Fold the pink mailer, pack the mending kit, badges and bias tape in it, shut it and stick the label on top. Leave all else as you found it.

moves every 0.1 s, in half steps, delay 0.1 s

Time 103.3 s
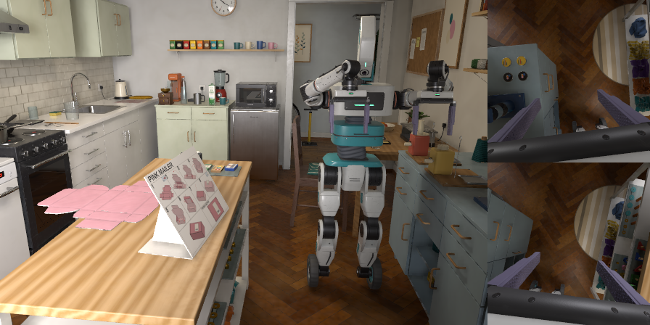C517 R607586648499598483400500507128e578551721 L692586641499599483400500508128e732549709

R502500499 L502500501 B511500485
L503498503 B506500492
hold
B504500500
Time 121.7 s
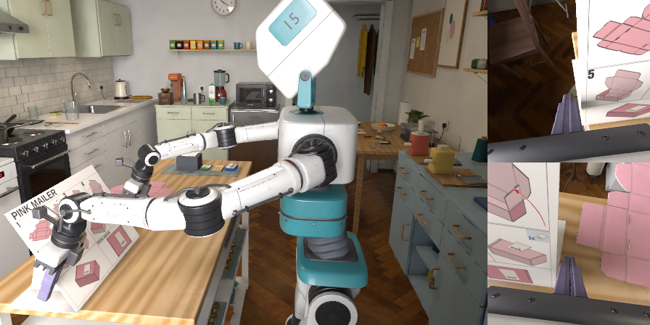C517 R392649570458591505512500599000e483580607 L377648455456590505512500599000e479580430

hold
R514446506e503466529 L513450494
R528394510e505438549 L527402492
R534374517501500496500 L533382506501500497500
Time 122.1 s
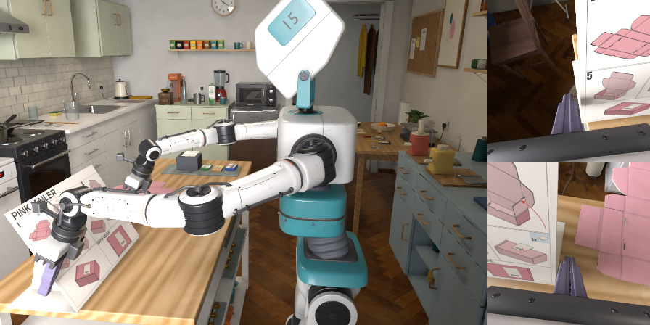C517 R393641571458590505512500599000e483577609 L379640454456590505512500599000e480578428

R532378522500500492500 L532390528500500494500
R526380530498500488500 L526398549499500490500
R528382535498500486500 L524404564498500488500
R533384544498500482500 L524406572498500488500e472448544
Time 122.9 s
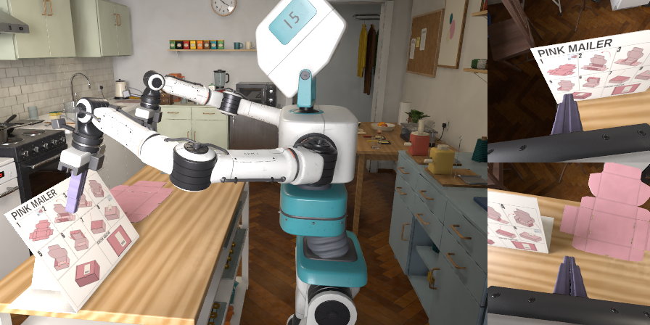C517 R411589591481598502512501599000e488549618 L393596482470595504512500599000e473556440

R510486513 L537454604497500484500
L535458606497500484500
R500502500 L533460599500500485500
L521476561500500492500e497476558
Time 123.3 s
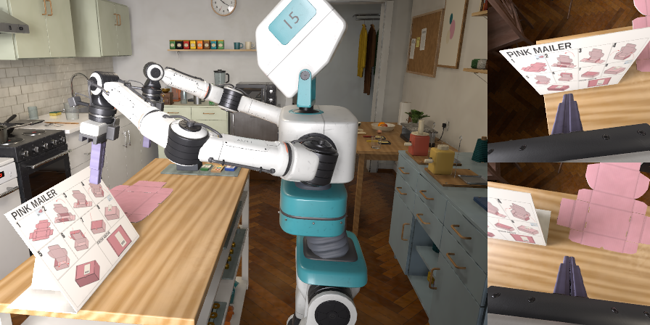C517 R412587592484599501512501599000e488547617 L401587505482598503512500599000e468549461

L508492519e503486516
hold
hold
hold
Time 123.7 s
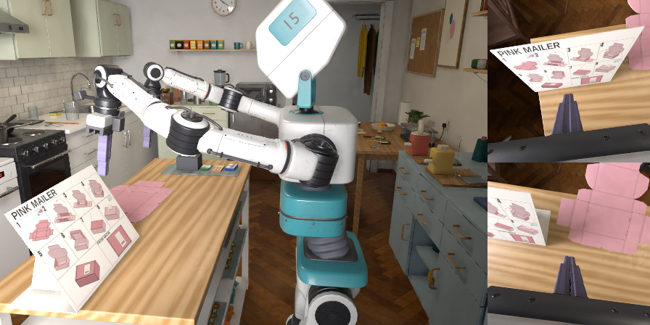C517 R412587592484599501512500599000e488548617 L402586507483598502512500599000e469547463

hold
hold
hold
R501502502
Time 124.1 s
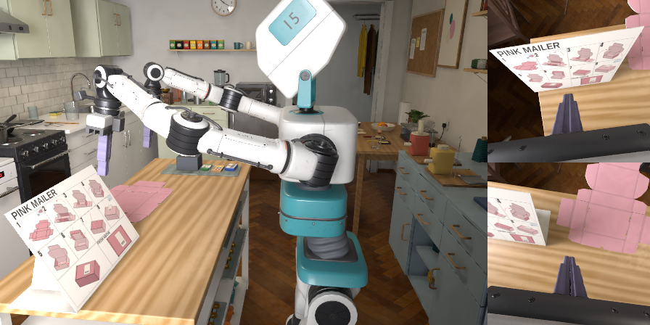C517 R412587592484599501512500599000e488548617 L402586507483598502512500599000e469547463

hold
hold
hold
R501500502 L501500502 B499500498
B494500490
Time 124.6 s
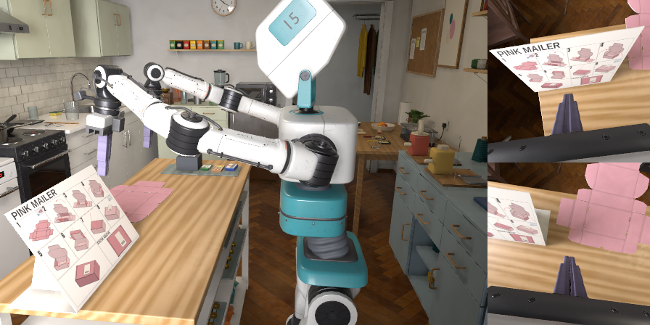C517 R412587593484599501512500599000e488548618 L402586507483598502512500599000e469547463

B487500477
L503498503500502500500 B480501465
R505496502 B474501455
R503498501501502502500 L501498502 B469502445
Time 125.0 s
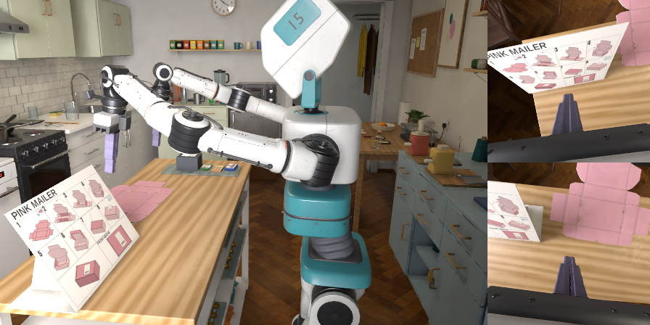C517 R421587602485599502519500598000e499548621 L405586517483599504519499598000e469547468

R503498501 B465502437
L501498502 B461502432
R503498501 B459502428
B458503425
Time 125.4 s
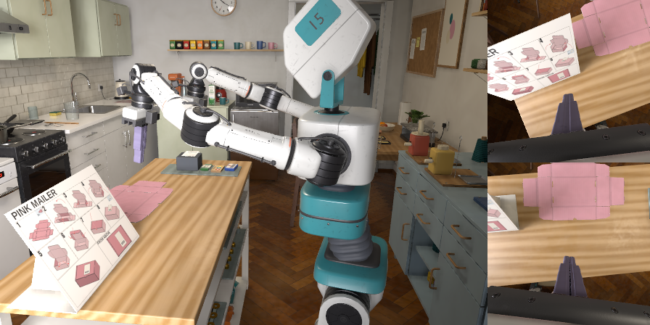C517 R458587627485599506540500592000e543548630 L424586548485599507540500592000e477547489

R500500500 L500500500 B458504424
B458503426
B460502430
B464502436
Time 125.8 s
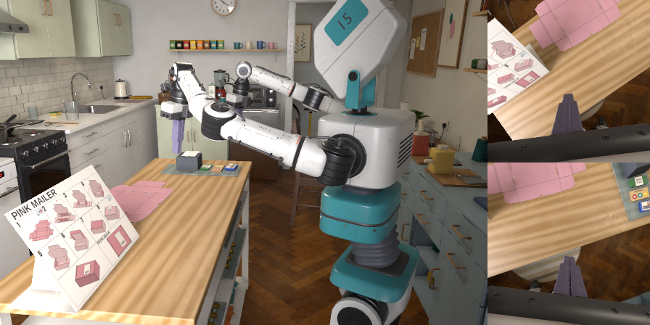C517 R496587642486599509558500581000e575548629 L446586572486599510558500582000e485547502

B468502443
L497502497 B473502452
R497500498 B479501462
B485500473
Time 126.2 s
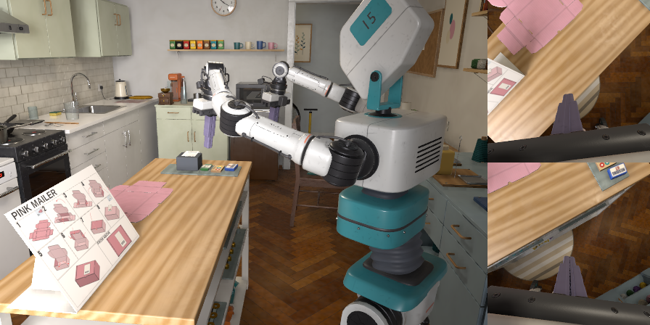C517 R532587649488599511572501570000e607548622 L470586589488599512571500570000e495547513

L496502500 B491500484
R496502500 B498500493
L497502498 B507500491
B515500481
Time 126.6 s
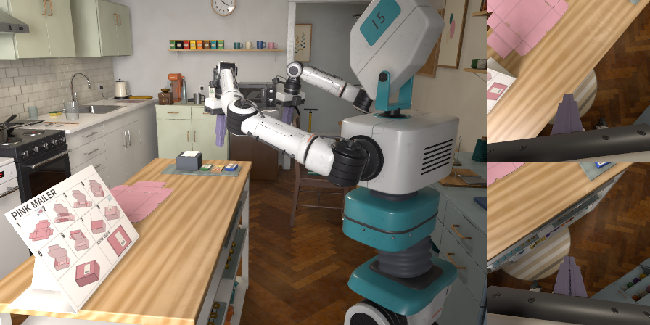C517 R543587650489599512576500565000e616548619 L478585593489598513576500565000e498547517

R501504505498500499500 B522499468
L501502505 B529499456
R503502504 L503500504 B536498447
B542498439
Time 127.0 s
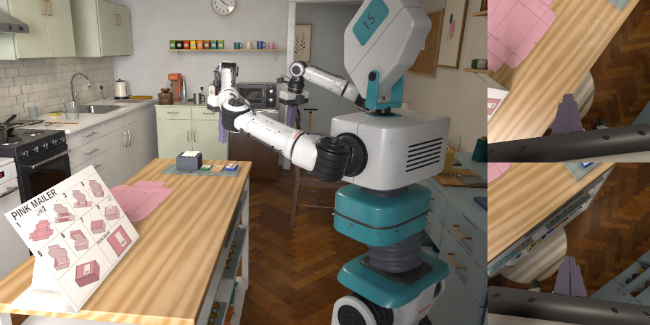C517 R551587663490599513581500558000e620548625 L481586612490598514581499558000e494547533

R501502503 L500500504 B546497433
B549497428
B550496426
L502500500 B551496425
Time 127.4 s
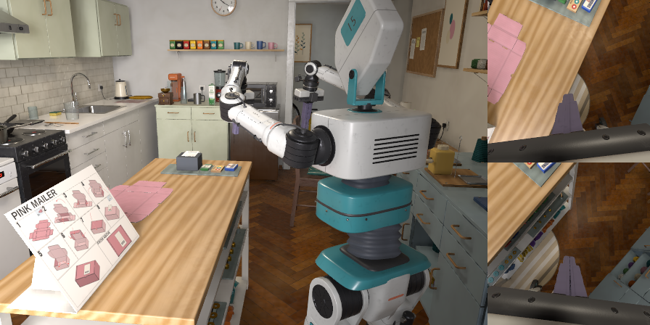C517 R573587689493599514591500541000e634548638 L494586654494599516591499541000e492547574

B550496426
B548497429
B545497434
B540498440
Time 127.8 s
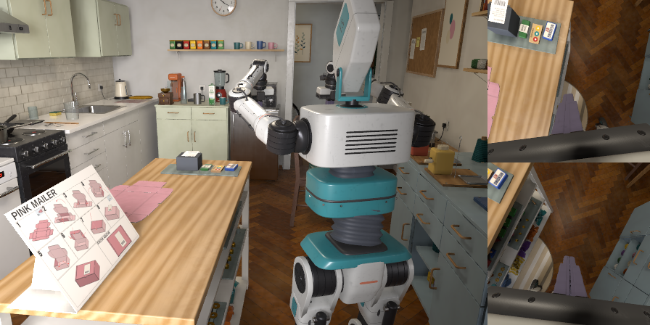C517 R607587714497599515599501516000e655548650 L523586700498599517599500516000e501547628

B535498449
B528499459
R498498498 L498498498 B521500470
L495498497 B513500481
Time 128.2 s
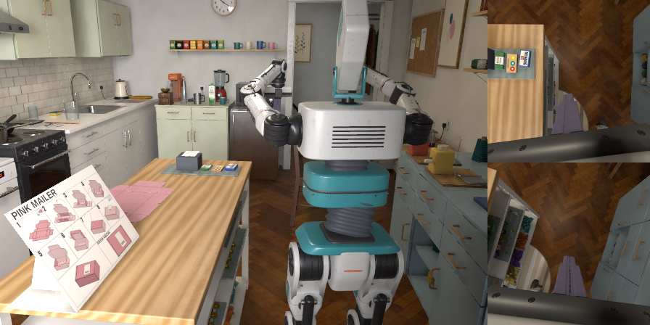C517 R628587724499599516600501503000e665548653 L542586721500599517600500503000e509547648

hold
R498498498 B504500505
B512500518
L496502503 B522501531
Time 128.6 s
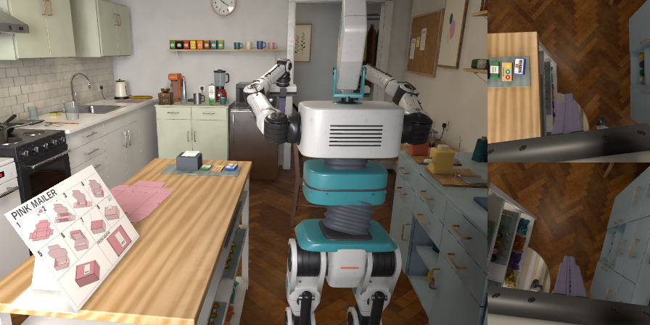C517 R631587727499599516600501501000e665548658 L545585726500598517600500501000e509547654

R495506507 L495506507 B530501542
L494504503 B537502552
R496500500500498500500 L496500498500498500500 B543502560
B548503567
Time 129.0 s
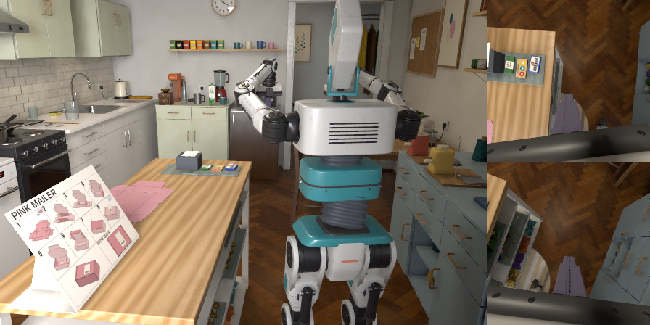C517 R611587743498599516599501512000e654548676 L526586732498598517599500512000e500547656

B551503571
B552503574
B552504574
R498498498 B551504572
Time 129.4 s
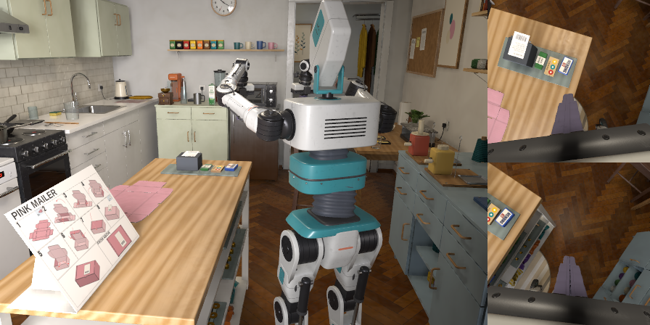C517 R564587768494599514593501537000e618548717 L484586736494598516593500537000e475547656

B548503568
R500498500 B543502562
B537502554
B531502544
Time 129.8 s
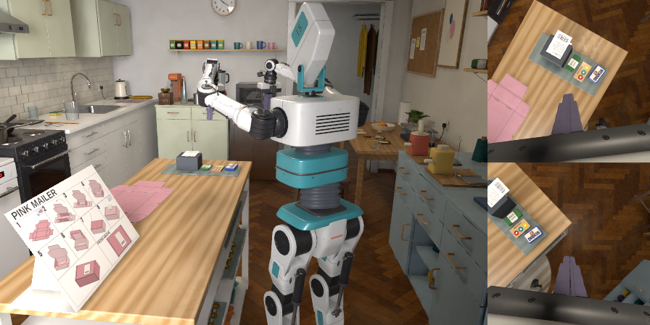C517 R526587779491599513585500553000e594548736 L454586733491599515585500553000e462547653

R503498499 B523501533
L502498501 B515500521
L504498500 B506500510
R507498499 L506498501 B501500506
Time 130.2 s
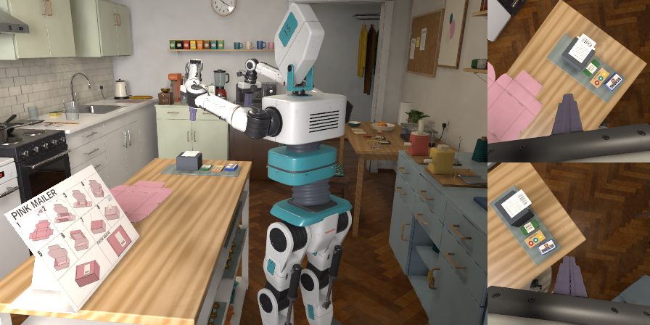C517 R503587782490599512578500562000e575548746 L436586728490599514578499562000e453547650

B499500513
B499500525
R494502499 L495500497 B499500537
B499500546
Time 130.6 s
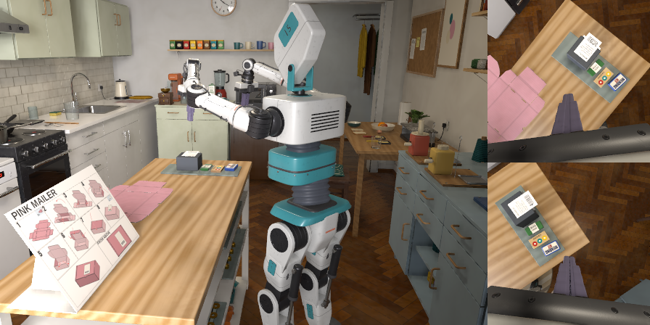C517 R498587779489599511576501566000e571548747 L433586723489598513575500566000e453547645

B498500554
L501500498 B498500561
R498500499 B498499568
B498499572
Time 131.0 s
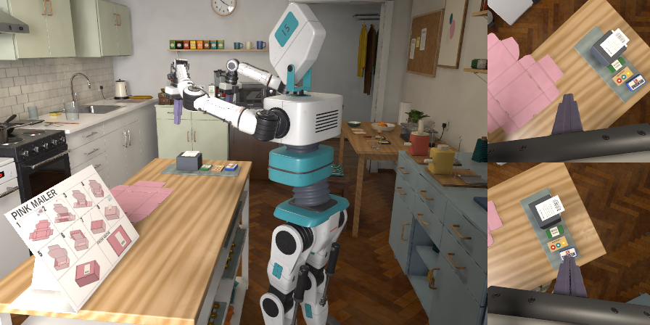C517 R471587762487599509562501579000e546548744 L418586694486598511562500579000e453547618

B497500575
B497500576
R500498497 L500500497 B497500577
B498500575
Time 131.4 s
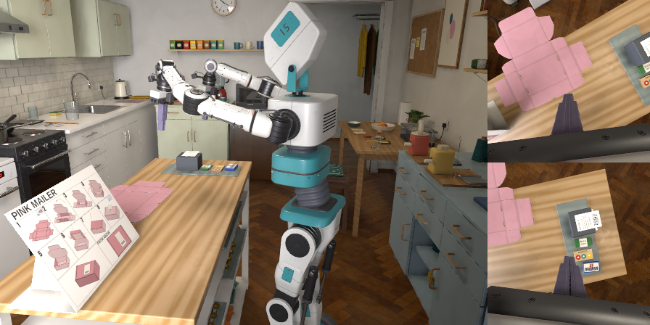C517 R447587739486599506545501590000e527548737 L409586662485598508544500590000e458547598

L500500500 B498500571
B498500566
R501500502 B498500560
B498500553
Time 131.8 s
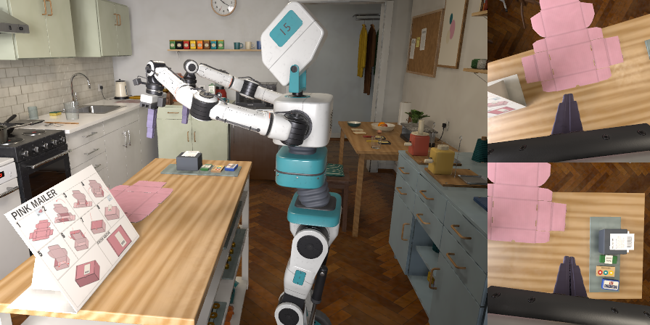C517 R427587709485599503524500597000e505548725 L407586625483598505523500597000e468547573

R501500502 L501500502 B498500544
R501500504 B499500534
L499500504 B499500524
B499500513
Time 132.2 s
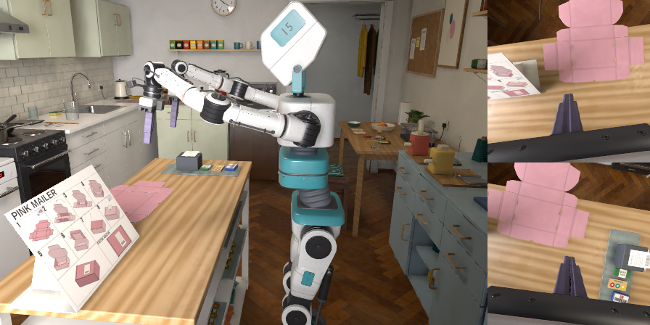C517 R418587687484599501509500600000e492548714 L410586601483598502509499600000e479547558

R501500502 L499500502
L501498502
hold
hold
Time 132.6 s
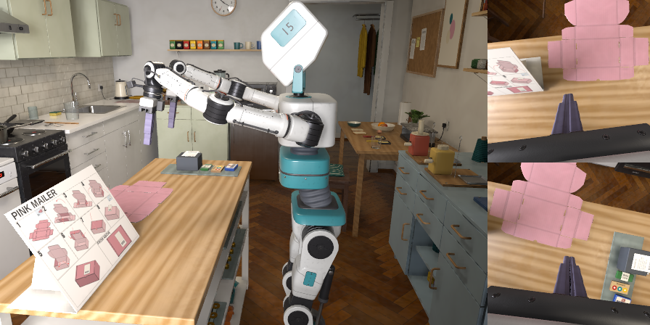C517 R418587685484599501507500600000e492548713 L411586599483598502507500600000e480547558

R500500500
hold
hold
hold
R491552515500502500540 L486544485501502510540
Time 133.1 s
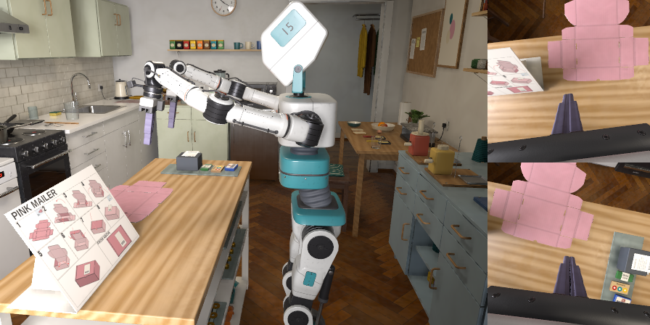C517 R417587685484599501507501600000e492548714 L411586599483598501507500600000e480547558

R484604527500506500500 L472588472503504520500
R479624532501508502500 L466606465504506522500
R479620532501506502500 L467602467504506524500
R484620533501506502500e501554518 L471600468504506524500e522558432
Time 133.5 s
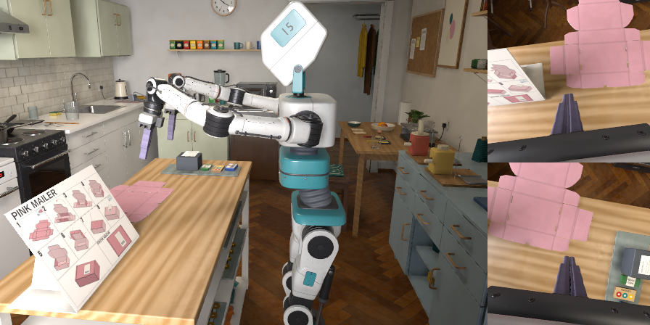C517 R414609690484599502512500599019e492562720 L405604593469595504511500599019e482562542

R482620534501508502500e504550514 L471600468504506524500e524552440
R481620532501508502500 L469600469504506524500
R483612531501506502500 L469600469502506524500
R490566517 L469598469502504524500
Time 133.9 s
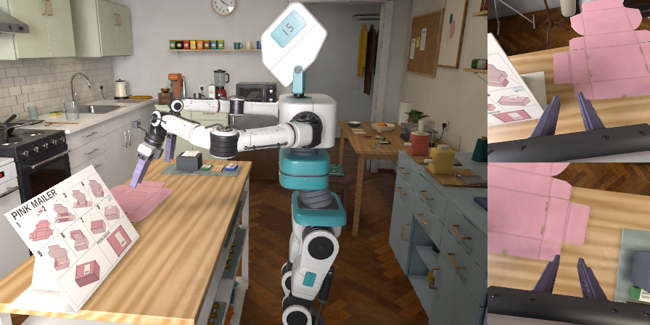C517 R410636698483599503517500599040e492573721 L398626586453588508515499599040e487574530

R497520505 L472592470504504522500
L484556479504504514500
L496518493
hold
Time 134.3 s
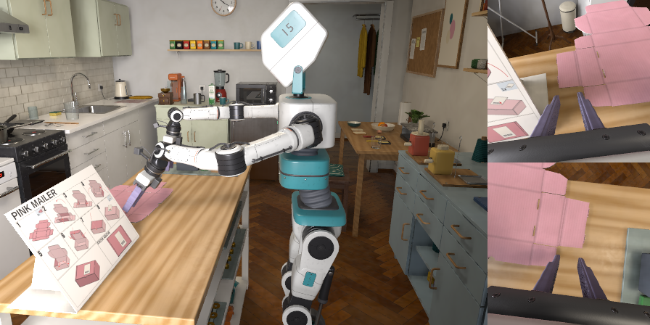C517 R409641699483598503518500598040e492575721 L394642581443581511518500598040e491581527

L498498501
hold
hold
hold
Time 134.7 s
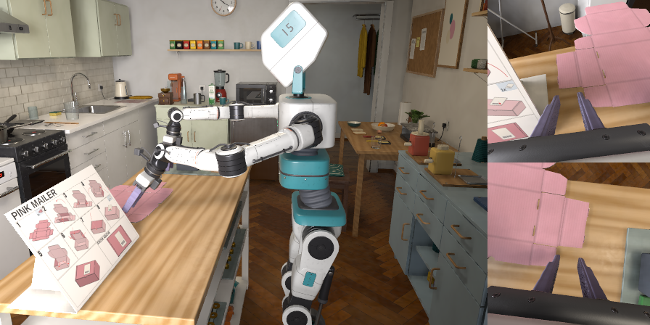C517 R409641699483598503518500598040e492575721 L394642581442581511518500598040e491581527

hold
R500498500
hold
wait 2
R500518500 L493514504
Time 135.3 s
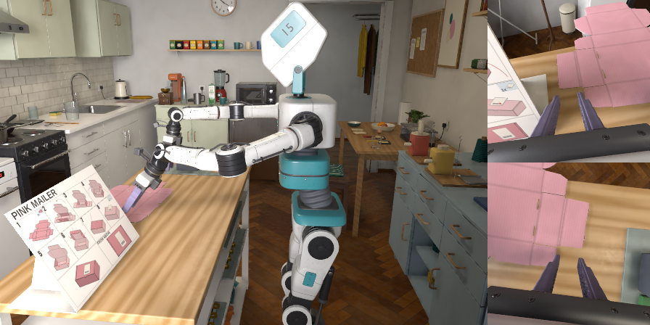C517 R409641699483598503518500598040e492575721 L393642581442581511518500598040e491581527

R502534499500502500500 L486530508
R500542500 L484536508
R500540500 L486534508
R502538499 L487534507e492508518
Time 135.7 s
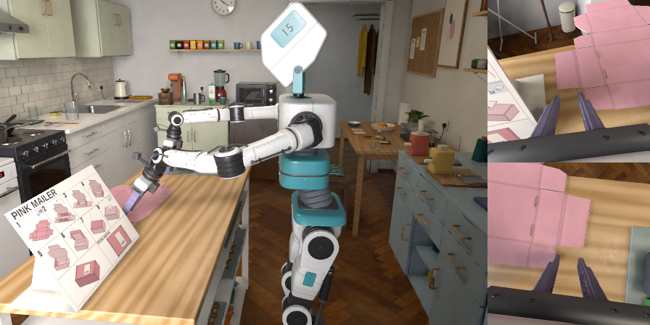C517 R409647699483598503518500598040e492578721 L391647582443581511518500598040e489584530

R502538499 L489534505
R502538499 L491534504
R500536500 L495534503498502501500
R500530500 L499528502
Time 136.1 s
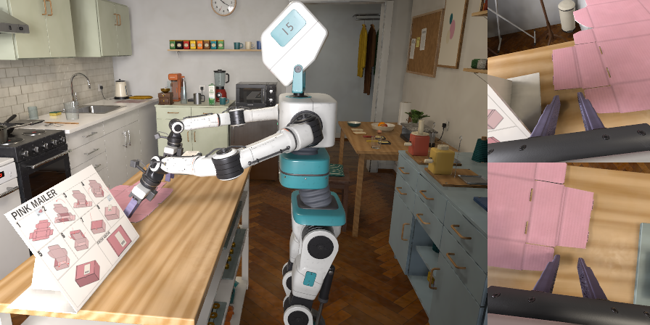C517 R410655699483598503518500598040e493581720 L388655584442581511518500598040e488586534

R499524498 L501524502500500500500
R500518500 L500516500
R500512500 L500512500
R500506500
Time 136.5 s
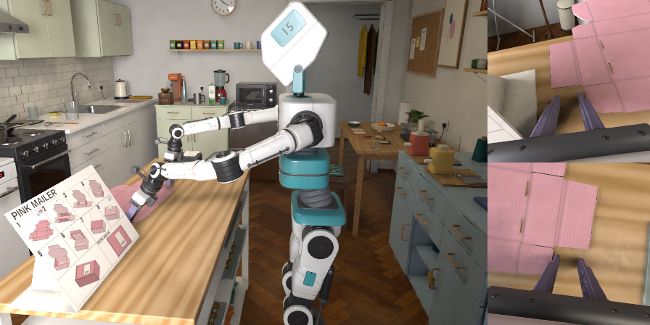C517 R410661699483598503518500598040e493584718 L388660584442581511519500598040e488589535

hold
hold
R497500490 L503502510
R501498481 L509502518
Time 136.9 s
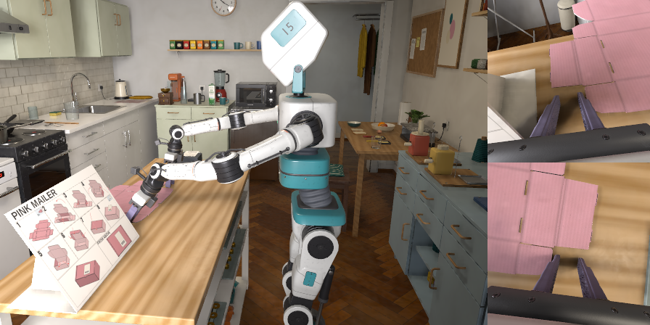C517 R410662699483598503518500598040e493585718 L388660584442581511519500598040e488589536

R527498485499500498500 L539502515500500494500
R557500496499498496500e525498558 L569502503499498488500
R573500495e532496568 L585502501498498486500
R575500493499498496500 L584502499499498488500
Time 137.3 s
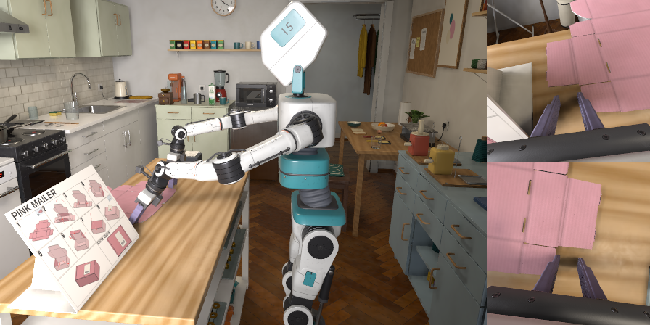C517 R418661697484599503518500598040e497584728 L398660586447584509518500598040e491588530

R573502494 L582502499499498488500
R573500494497496497500 L582502499498498486500e517488471
R573500494497496495500 L584502499498498486500e516486473
R573500494 L584504499498500484500
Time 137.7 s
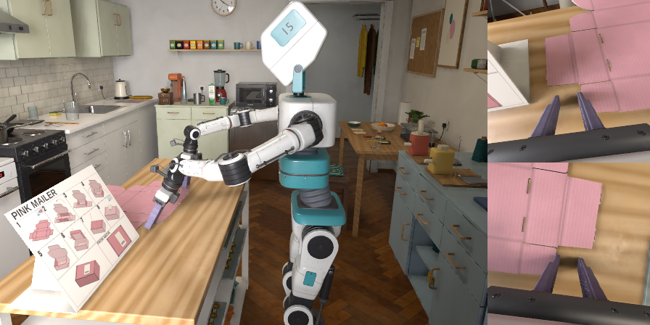C517 R432661696485599503516499599040e503585737 L414660585452588507515500599040e494587524

R573500494498498494500 L582502499500500484500
R573500494498496494500 L584502499500498484500
R573500494 L584502499498498486500
R573502494497498497500e533496531 L584502499498498486500
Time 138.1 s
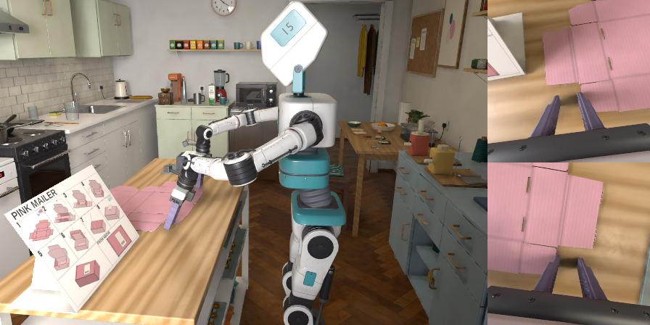C517 R450661695488599503514499599040e513585747 L434661584463593505514500599040e500586518

R573502494497498495500e530492527 L584502499498498486500
R573500494498496494500 L584502499500498484500
R573500494498496494500 L584502499500498484500
R573500494 L584502499500498485500e516494483
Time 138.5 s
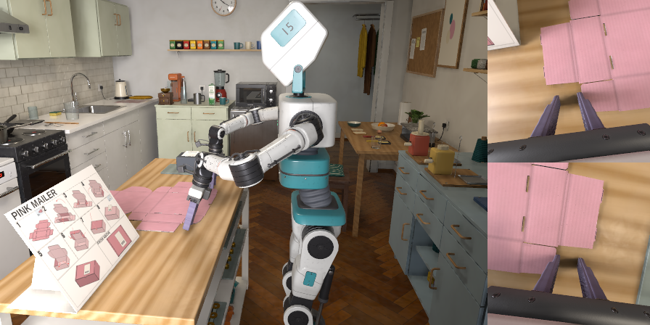C517 R464662695490599502513499599040e518584751 L450661583471596503512501599040e503585515

R571500494497498497500 L582502499500498485500e515494486
R571502494498496494500 L584502499498498486500e513496488
R573502494 L584502499498498486500e513498488
R573500494497498497500 L584502499500498484500e513498488
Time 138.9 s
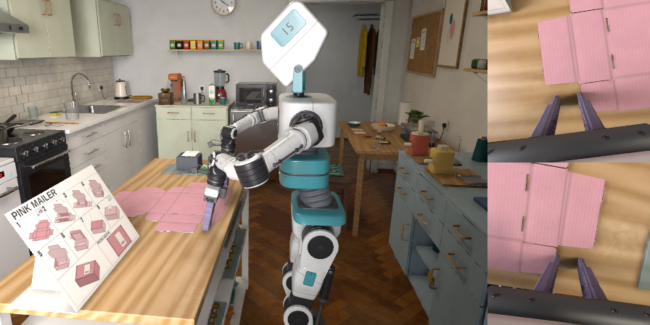C517 R482662694493600502510499599040e527583757 L470661582481598501510501599040e507584511

R570500492497498497500 L582502499500498484500
R568502493499498496500 L581502500500498485500
R566502493498496494500 L579502500500498485500
R560500493 L570500500501498487500
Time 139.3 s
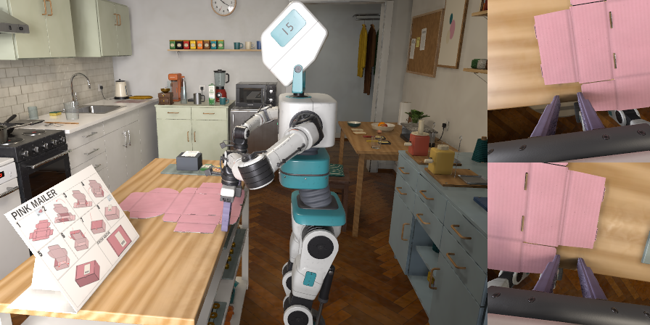C517 R495662694494600501510499600039e532583760 L485662581490600500509501600040e509584509

R538500494 L544500501502500491500
hold
L503500503
hold
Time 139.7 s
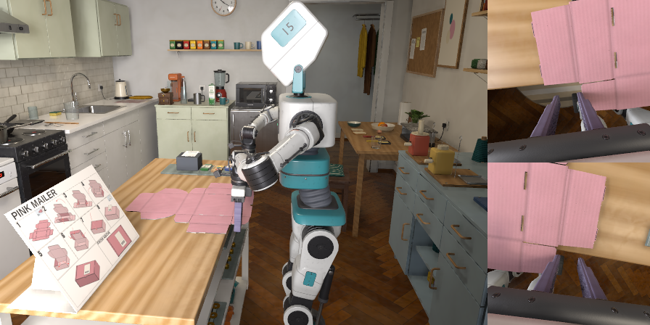C517 R504662693496600501508499600040e535583761 L495662581496600500508500600040e511585508

hold
R500500506487488497500 L497472495501498498500
R501498518471474493500 L494434483501496498500
R509500520458470490500 L473422491506478490500
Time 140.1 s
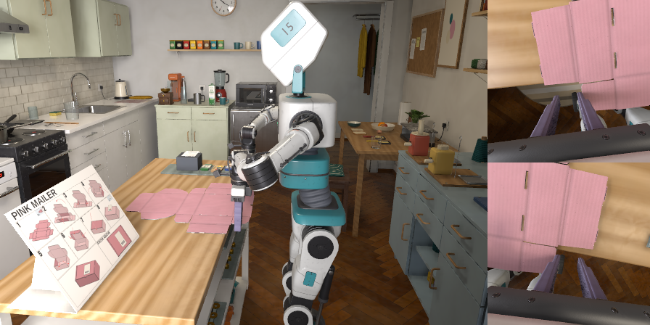C517 R504662694497600497504503600040e538582763 L495660580497600500508500600040e512584507

R519500510446472489500 L447432512510456477500
R523500502437476489500 L428444527517442469500
R525500500436480492500 L421452531518434466500e465486524
R527498491434488494500 L419456531518432466500
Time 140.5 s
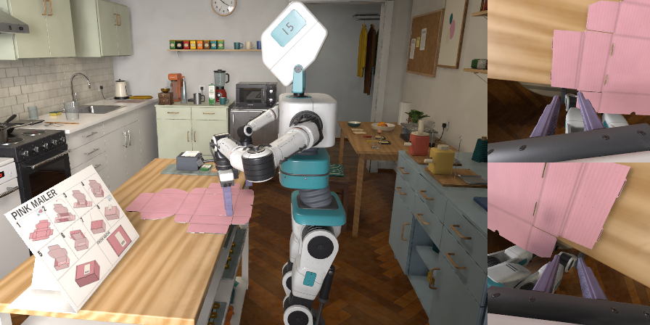C517 R508662696510591460486541590040e557574768 L484645582510599509478493597040e509578507

R527498485433500497500 L417458532516434467500
R524498479434516501500 L421464529516436467500
R521498476438528501500 L426468525514436465500
R512498482457524503500 L450480515509452473500
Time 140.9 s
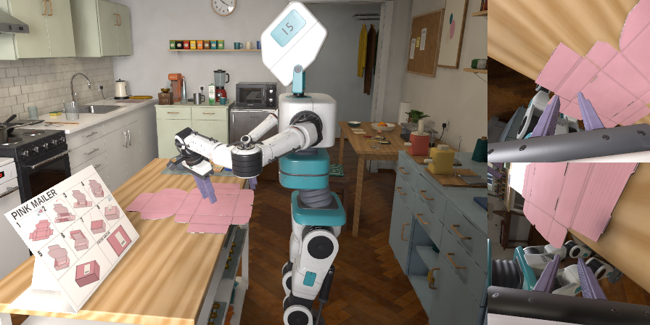C517 R514662693508555417489583554040e562575768 L465634589527590534427496568040e500578515

R504498491478514502500 L475492507505476486500
R502498493490506501500 L490500503502490493500
R503500495494504500500 L494502500501492496500
R503500495494506500500 L494500500500492494500
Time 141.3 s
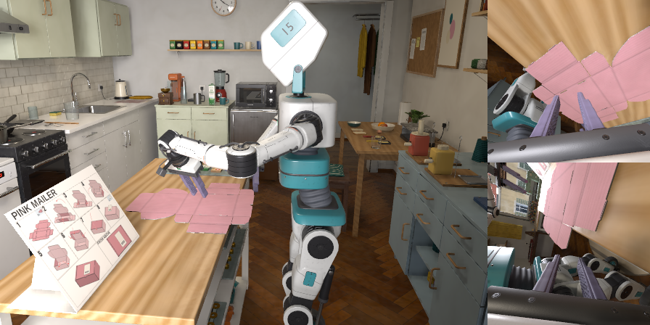C517 R515662691499541409493591541040e562576768 L459632591531585543416503554040e498579517

R500498494492506500500 L494500500500492494500
R501498496492504500500e508510498 L494500502500492494500
R503500495492504500500e516516498 L494500502502492493500
R504502493492504500500e518518497 L494500502502492493500
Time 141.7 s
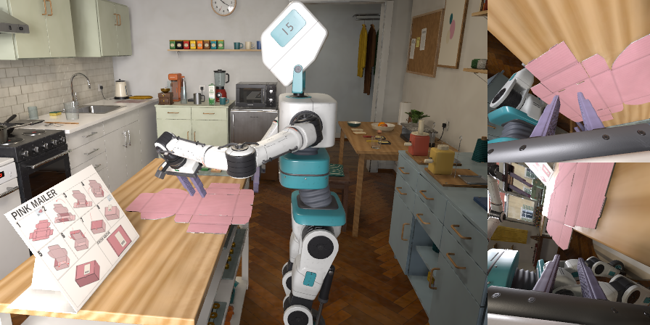C517 R516661690495535406495593535040e563579767 L458632591532583545413508548040e498579518

R502500493492504500500e517524495 L494498502501492496500
R501500498494506500500e526520495 L494498502501492496500
R502500501494508500500 L492500500500492494500
R502500499494506500500e517516495 L492500502500492494500
